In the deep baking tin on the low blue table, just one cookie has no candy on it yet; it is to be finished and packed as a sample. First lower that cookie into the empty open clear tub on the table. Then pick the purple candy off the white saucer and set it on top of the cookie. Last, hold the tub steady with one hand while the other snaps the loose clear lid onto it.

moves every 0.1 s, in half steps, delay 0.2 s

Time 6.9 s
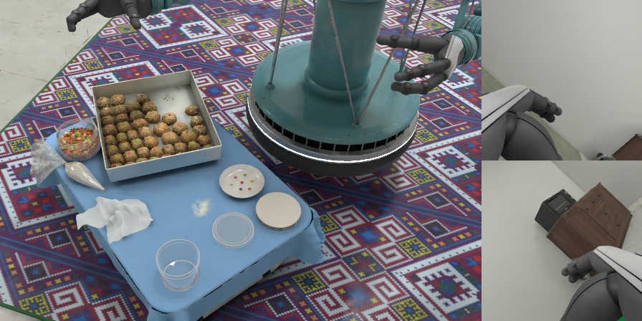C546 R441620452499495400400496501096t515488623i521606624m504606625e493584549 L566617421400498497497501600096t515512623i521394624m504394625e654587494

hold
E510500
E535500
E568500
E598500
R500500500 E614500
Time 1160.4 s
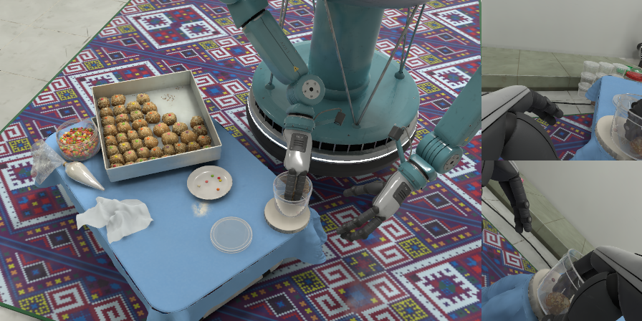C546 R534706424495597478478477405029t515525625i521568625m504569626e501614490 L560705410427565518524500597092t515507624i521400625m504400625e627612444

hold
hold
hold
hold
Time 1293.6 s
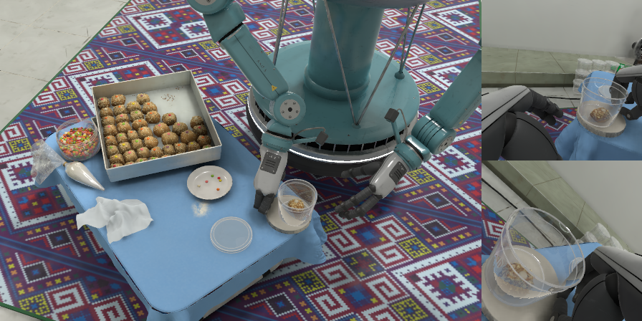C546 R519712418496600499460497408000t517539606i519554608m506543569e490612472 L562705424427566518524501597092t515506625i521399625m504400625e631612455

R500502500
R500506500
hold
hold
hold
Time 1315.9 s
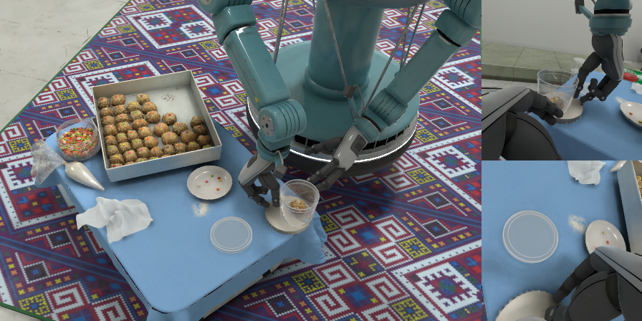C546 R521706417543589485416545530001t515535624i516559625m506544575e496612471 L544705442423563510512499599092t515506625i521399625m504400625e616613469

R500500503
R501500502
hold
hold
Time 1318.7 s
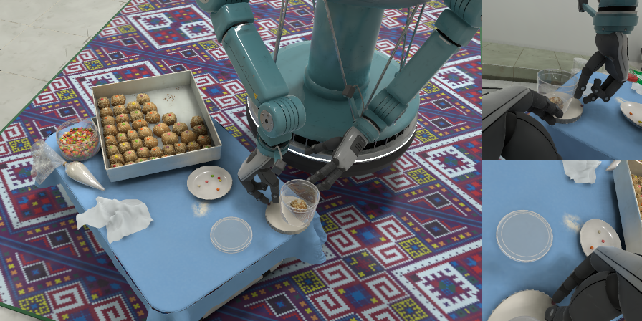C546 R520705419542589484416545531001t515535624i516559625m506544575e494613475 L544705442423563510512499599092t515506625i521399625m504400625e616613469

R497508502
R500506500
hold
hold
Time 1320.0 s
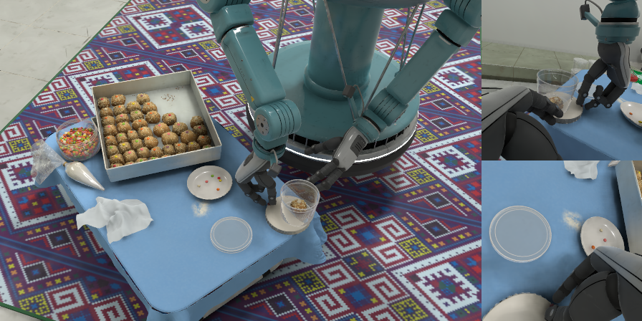C546 R519708420543589485417546531001t515535624i516559625m506544575e495612473 L544705442423563510512499599092t515506625i521399625m504400625e616613470

R500500500
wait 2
R502502499
R502504499
hold
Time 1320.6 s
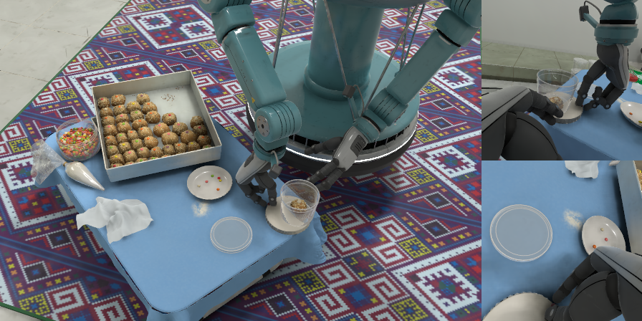C546 R519709420543589485417546531001t515535624i516559625m506544575e496612473 L544705442423563510512499599092t515506625i521399625m504400625e616613469

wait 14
R502500499
hold
hold
hold
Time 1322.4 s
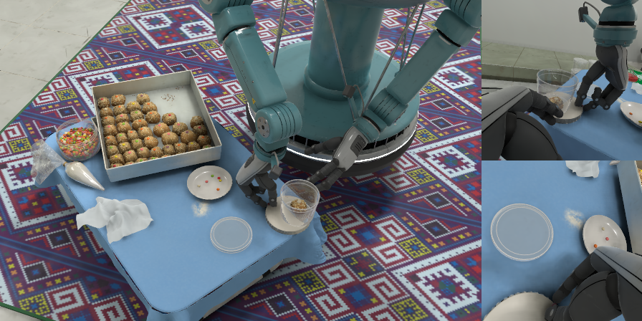C546 R520709420543589485417546531001t515535624i516559625m506544575e496612472 L544705442423563510512499599092t515506625i521399625m504400625e616613469

hold
hold
hold
hold
hold
hold
hold
hold
hold
hold
R498500501
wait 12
R500502500
hold
hold
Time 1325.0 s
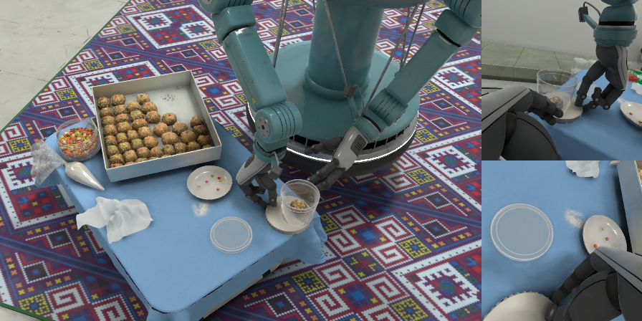C546 R519709420543589485417546531001t515535624i516559625m506544575e496612472 L544705442423563510512499599092t515506625i521399625m504400625e616613469

hold
hold
hold
hold
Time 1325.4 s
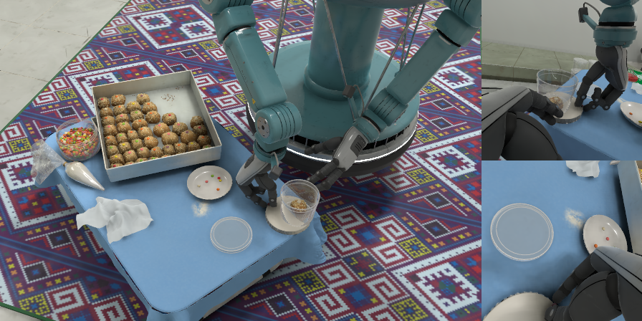C546 R519709420543589485417546531001t515535624i516558625m506544575e496612472 L544705442423563510512499599092t515506625i521399625m504400625e616613469

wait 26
R502500499
hold
hold
hold
hold
hold
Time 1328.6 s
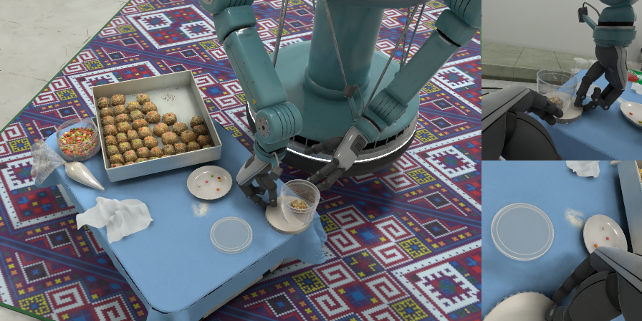C546 R519709420543589485417546531001t515535624i516558625m506544575e496612472 L544705442423563510512499599092t515506625i521399625m504400625e616613469

hold
hold
hold
hold
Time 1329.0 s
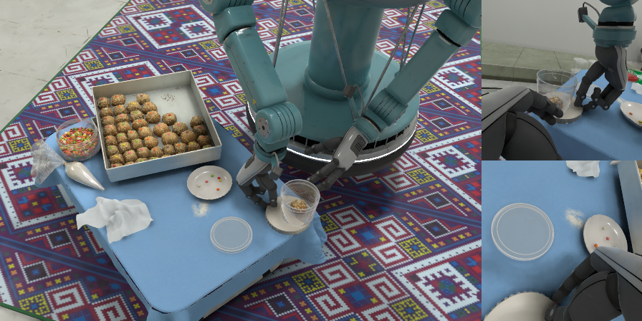C546 R520709420543589485417546531001t515535624i516559625m506544575e496612472 L544705442423563510512499599092t515506625i521399625m504400625e616613469

hold
hold
hold
hold
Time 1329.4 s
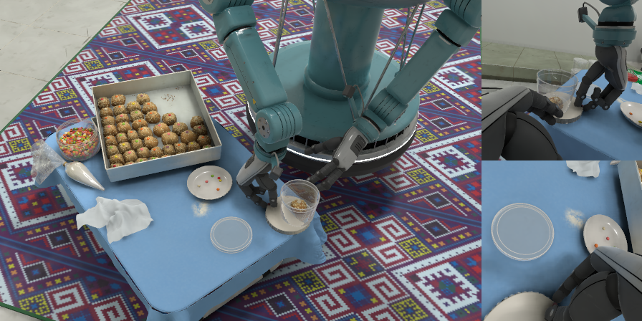C546 R520709420543589485417546531001t515535624i516559625m506544575e496612472 L544705442423563510512499599092t515506625i521399625m504400625e616613469

hold
hold
hold
hold
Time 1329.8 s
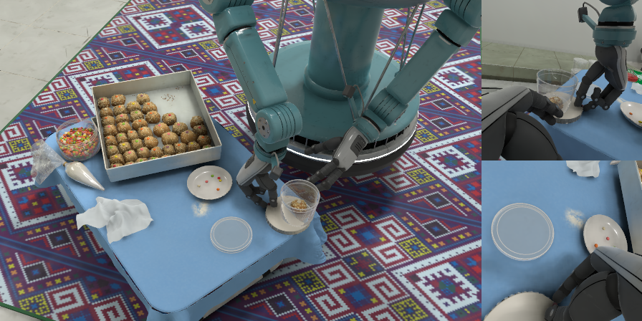C546 R520709420543589485417546531001t515535624i516559625m506544575e496612472 L544705442423563510512499599092t515506625i521399625m504400625e616613469

hold
hold
hold
hold
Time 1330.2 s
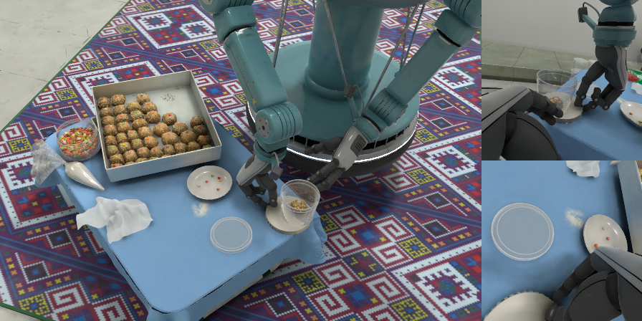C546 R520709420543589485417546531001t515535624i516558625m506544575e496612472 L544705442423563510512499599092t515506625i521399625m504400625e616613469

hold
hold
hold
hold
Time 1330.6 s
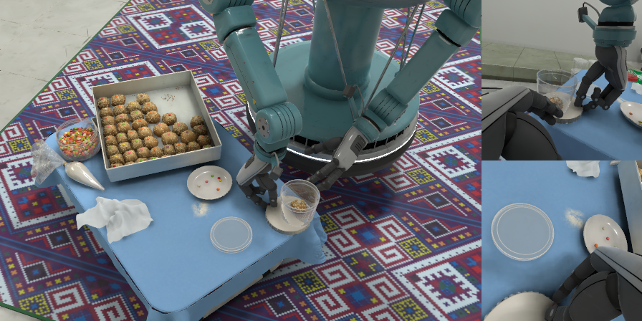C546 R520709420543589485417546531001t515535624i516559625m506544575e496612472 L544705442423563510512499599092t515506625i521399625m504400625e616613469

hold
hold
hold
hold
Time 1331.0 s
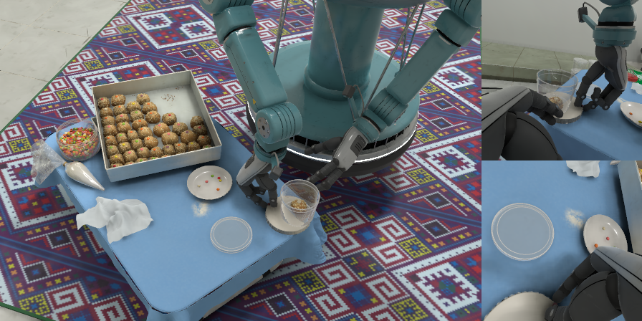C546 R520709420543589485417546531001t515535624i516559625m506544575e496612472 L544705442423563510512499599092t515506625i521399625m504400625e616613469

hold
hold
hold
hold
